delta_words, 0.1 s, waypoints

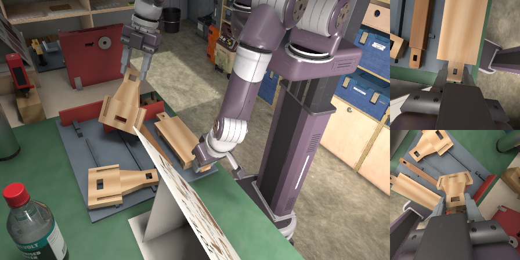R -158 412 756, -26 95 -18, -95 -22 22, 46. L 47 615 600, -22 90 36, 86 0 51, 35. Camera 656, 3 63 77, 100 -4 0

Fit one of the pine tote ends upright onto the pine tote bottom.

R right 24 up 11 away 17 tipaway 7 ccw 11 tipright 2 close 9 L right 19 down 1 near 22 tipaway 0 close 10
